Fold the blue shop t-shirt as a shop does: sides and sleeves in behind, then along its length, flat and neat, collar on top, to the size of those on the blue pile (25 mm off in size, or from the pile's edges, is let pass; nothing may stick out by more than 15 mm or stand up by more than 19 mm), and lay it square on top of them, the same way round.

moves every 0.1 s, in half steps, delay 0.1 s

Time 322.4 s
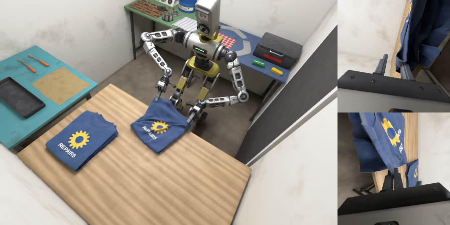C553 R499740450466553423479415451005e475683544 L553748411445500417500600500033e653732464

hold
hold
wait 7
L498504499500500500493
L497508497500500500485
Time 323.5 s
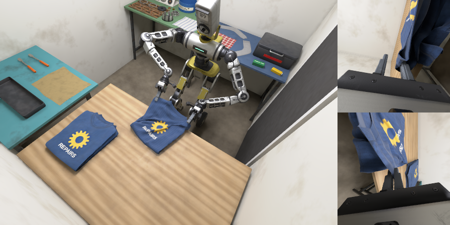C553 R499740450466553423479415451005e475683544 L553749410445500417500600500026e653732464

L495510497
L495510497500500500491
L498510499
L500508500500500500495
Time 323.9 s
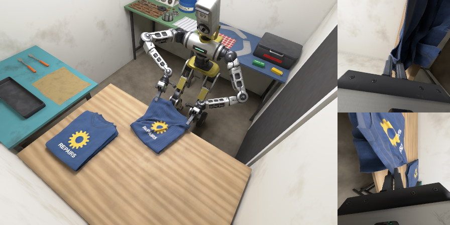C553 R499740450466553423479415451005e475683544 L552751410445500417500600500008e652733464

L500508500
L500508500
hold
hold
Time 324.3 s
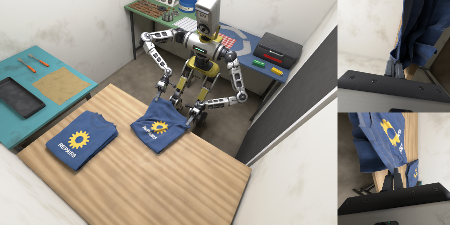C553 R499740450466553423479415451005e475683544 L552752410445500417500600500002e652734465

L500500500500500500490
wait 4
R497492497498502500500 L501478504509500494500
R494482493496504501500 L502456508517500487500
R494476491496506501500 L503446512521500484500
R496478491499508502500 L503448514521500484500
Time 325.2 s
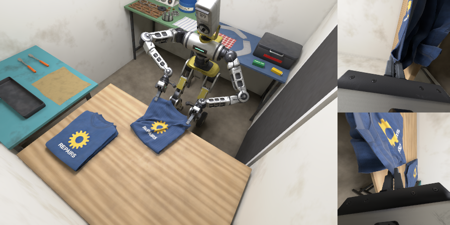C553 R498739449464552422479415453005e475683544 L552748411445508417504600507002e653730463

R495480489497508503500 L503450512521500484500
R493478489496506501500 L503450512521500484500e498450476
R494478491496506501500 L501450512521500484500
R494478491497506503500 L501450512521500484500
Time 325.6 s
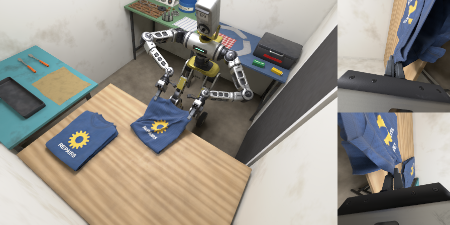C553 R497734447460550423477413456005e477681542 L553736413447527420515596522002e654721458

R494480491497506503500 L503450512523500484500
R494478491496506501500e507486494 L503448512521500486500
R494466491 L497446505514502490500
R496454493502502500500 L493446496507502496500
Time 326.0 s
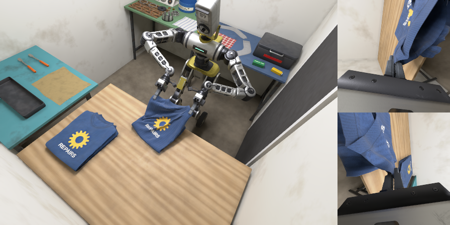C553 R496729445456547424476412459005e478679541 L553725416451545425525589537002e652712454

R496448493503500497500 L493442487504500499500
R496446493503500497500 L493442487503498497500
R494448493503500497500 L493442487503500497500
R496448493504500499500 L493442487
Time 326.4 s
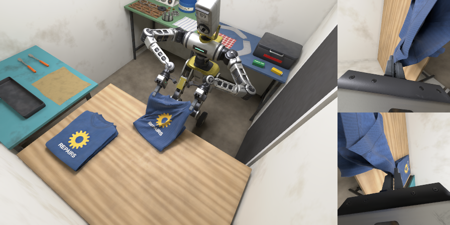C553 R495719444456549425475413458005e479674542 L552713414452549428528587541002e648706452

R496448491504500499500e509468504 L493442487504500499500
R496448491e511468503 L491442490
R496448493501500498500 L493442489503500497500
R496448493503500497500 L493442487
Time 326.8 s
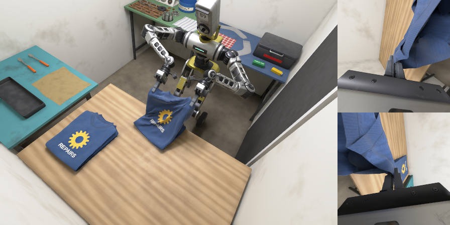C553 R494707442456551426474414456005e480667543 L550700411452551429529586543002e643700450

R493450489500500500500 L492446485
R493456487 L492452484499498502500
R492456485497500503500 L491454482497498503500
R492454485e504494499 L489452482497500503500e485472500
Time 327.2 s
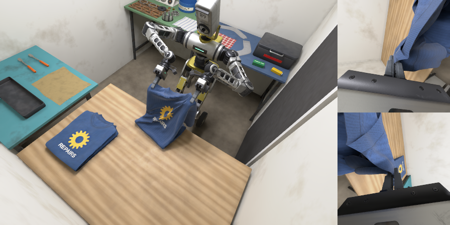C553 R493697440457552426474415455005e482663543 L549689408453552429529585543002e638695449

R493456487496500501500e512482497 L489452482496500501500
R493456487496500501500 L489454482496500501500
R492454485497500503500 L489454482497500503500
R492456485497500503500 L491452482497500503500
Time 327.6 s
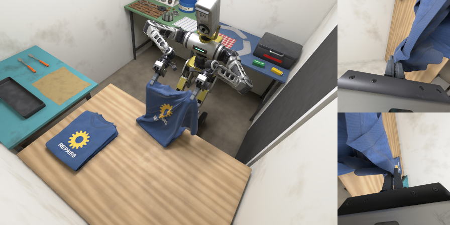C553 R491687436456550425475413457005e484660543 L546678404452550428528587541002e634689448

R494456485497500503500 L491452482497500503500
R495456487497500503500 L489454482497500503500
R492460485495500503500 L489458482495500503500
R490464484493500504500 L489462480493500506500
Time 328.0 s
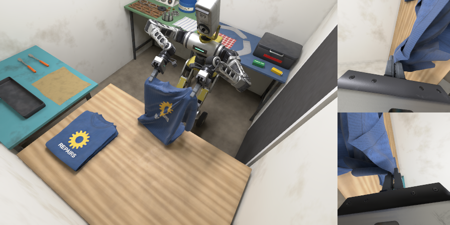C553 R490677433455547424476412459005e487658541 L544668400451547427527588539002e629684449

R492466484491500504500 L491464480491500506500
R492466484491500504500 L491464482491500506500
R492464484491500506500 L489464482491500506500
R492464485491500506500 L489466480491500506500
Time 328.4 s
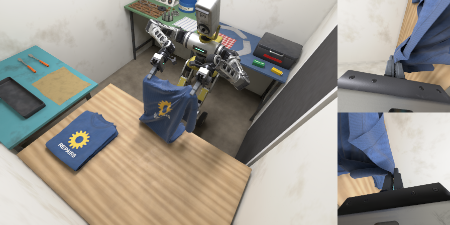C553 R488670430454542421479409464005e489657540 L542660396449541424523591534002e626681449

R492466485491500504500e513488493 L491466480493500506500
R492468485493500504500 L492466484493500504500
R496480491 L496478491495500503500
L497494497
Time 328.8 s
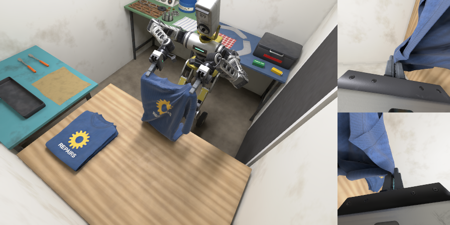C553 R486662426453535419482406470005e491655539 L540653391448535422520594529002e623678450

hold
hold
hold
hold
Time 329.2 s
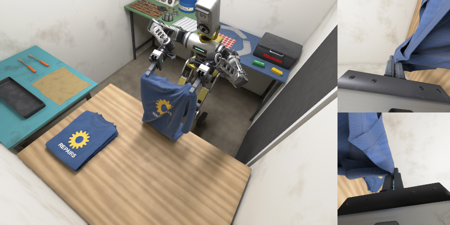C553 R486661426453535419482406470005e492655538 L540652391448534422519594528002e623678450

hold
hold
hold
hold
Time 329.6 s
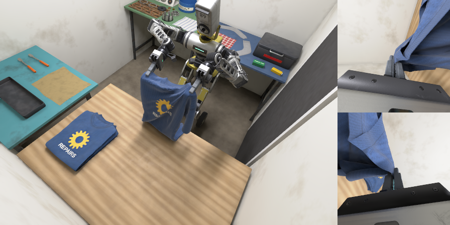C553 R486662426453535419482406470005e492655538 L540652391448534422519594528002e623678450

hold
hold
hold
hold
